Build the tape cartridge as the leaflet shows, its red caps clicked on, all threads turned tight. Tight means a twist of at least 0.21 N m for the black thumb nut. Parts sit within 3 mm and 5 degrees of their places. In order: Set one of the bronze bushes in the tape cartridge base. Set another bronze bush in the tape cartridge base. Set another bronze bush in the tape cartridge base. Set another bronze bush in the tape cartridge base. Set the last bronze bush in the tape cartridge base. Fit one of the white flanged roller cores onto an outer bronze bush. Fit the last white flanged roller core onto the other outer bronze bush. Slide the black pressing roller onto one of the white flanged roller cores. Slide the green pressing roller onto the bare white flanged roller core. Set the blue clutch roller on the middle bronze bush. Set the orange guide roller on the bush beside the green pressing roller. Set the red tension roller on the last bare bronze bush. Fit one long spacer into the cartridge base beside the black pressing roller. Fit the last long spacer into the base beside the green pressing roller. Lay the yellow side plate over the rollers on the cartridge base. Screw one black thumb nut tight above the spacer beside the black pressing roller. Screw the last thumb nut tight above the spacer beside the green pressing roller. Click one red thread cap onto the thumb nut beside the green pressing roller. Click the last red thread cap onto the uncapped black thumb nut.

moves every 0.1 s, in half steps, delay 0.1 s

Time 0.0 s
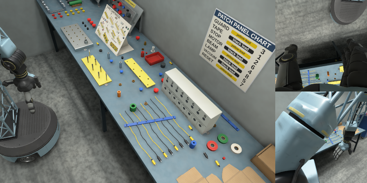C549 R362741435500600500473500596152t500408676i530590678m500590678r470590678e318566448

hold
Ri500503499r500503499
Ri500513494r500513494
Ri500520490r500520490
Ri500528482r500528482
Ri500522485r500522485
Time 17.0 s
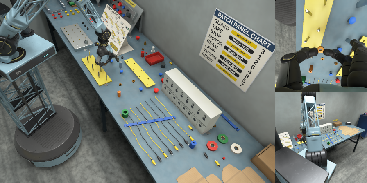C549 R448778554501600499575500566013t500479658i530600673m500516660r470600673e402609521

R453520537502526500500
R476512518500514500500
hold
hold
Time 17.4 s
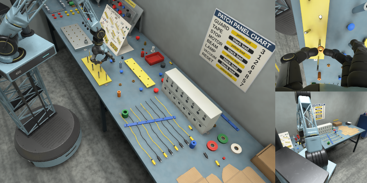C549 R440782561500600499585500553013t500479658i530600673m500516660r470600673e399609532

hold
R496504496
R494510492502500502500
R494516492
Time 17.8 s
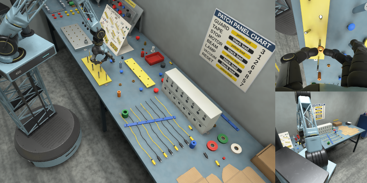C549 R440782561500600500584500554013t500479658i530600673m500516660r470600673e399609532

R498516496
R500516500
R500514500500500498500
R500516498
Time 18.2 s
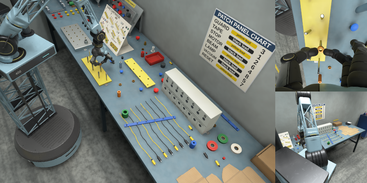C549 R440785560499600500584500554013t500479658i530600673m500516660r470600673e401611531

R498520500
R500526502
R500530500
R500538500
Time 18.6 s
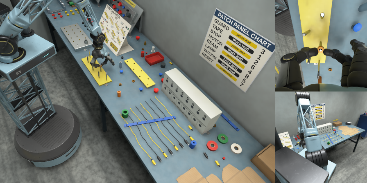C549 R440790560500600500585500553013t500479658i530600673m500516660r470600673e404614533

R498548500
R500554500
R498552498
R498538500
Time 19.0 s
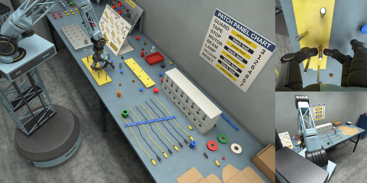C549 R440800560500600500584500554013t500479658i530600673m500516660r470600673e408621537

R500520500t500503499m500496499
R500508500t500501500m500499500
R500504500t500499500m500500499
Rm500501500
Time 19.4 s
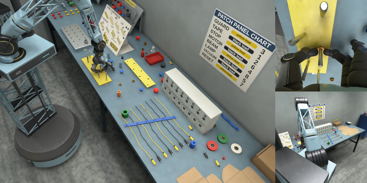C549 R440804560500600500584500554013t500480658i530600673m500516660r470600673e411625539

Rt500498500
Rt500498500m500502500
Rt500496500i500502499m500504500r500502499
Rt500496500i500512493m500506500r500512493
Ri500515491r500515491
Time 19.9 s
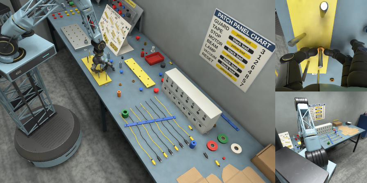C549 R440805560500600500584500554017t500477658i530600673m500518660r470600673e411626539

Ri500515491r500515491
Ri500512492r500512492
R500494498i500510493r500510493
R500484498i500507494r500507494
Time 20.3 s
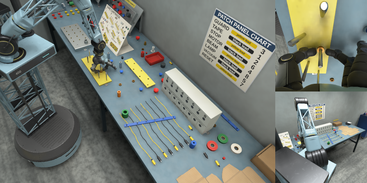C549 R440805560500600500584500554025t500475658i530616664m500523660r470616664e411626539

R500470500
R498454500i500502498r500502498
R500438500i500504496r500504496
R500422500
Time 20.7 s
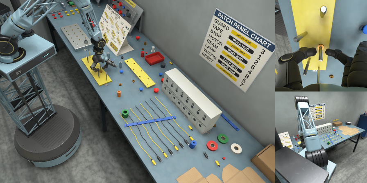C549 R440799560500600500585500553026t500474658i530621660m500523660r470621660e408621537

R522422492500482500500
R556432481500456500500i500505496r500505496
R585448474500436502500
R593462470500430502500i500503497r500503497
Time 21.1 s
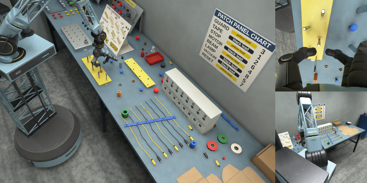C549 R444784559501600500576499565026t500474658i530622659m500523660r470622659e403612528

R591476472500430500500
R588490474500430500500
R591506472500430500500
R591520472500432500500
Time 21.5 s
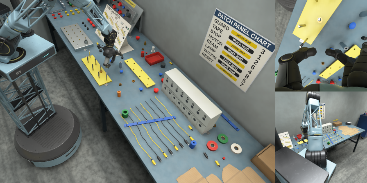C549 R463778553500600500535500594026t500474658i530625657m500523660r470625657e410616511

R589528472502432498500
R587530474502430498500
R589530472500430498500
R589530472500432498500
